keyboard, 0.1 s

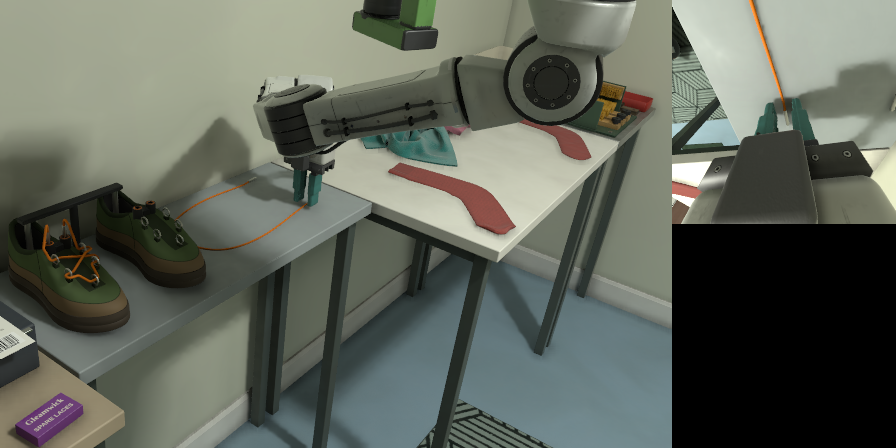R 2 642 1315, 0 100 0, -86 0 51, 24. Camera 664, 5 47 88, 99 -10 0

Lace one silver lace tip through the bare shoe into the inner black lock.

> a1 f3 s1 x24
